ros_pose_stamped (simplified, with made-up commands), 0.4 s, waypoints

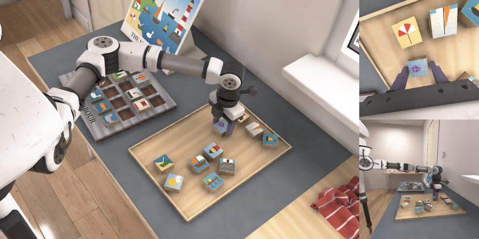R 765 -116 30, -1 0 -100, -17 -99 0, 55. Base. Camera 100 -552 982, 47 44 -76, 71 -71 3
pose: {position: {x: 0.7650, y: -0.1157, z: 0.0301}, orientation: {x: 0.996, y: -0.087, z: -0.003, w: 0.000}}
gripper: {position: 0.0550}
base: {forward: 0.0000, left: 0.0000, turn_left: 0.000}

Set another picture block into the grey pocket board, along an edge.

pose: {position: {x: 0.7650, y: -0.1157, z: 0.0303}, orientation: {x: 0.996, y: -0.085, z: -0.003, w: 0.000}}
gripper: {position: 0.0340}
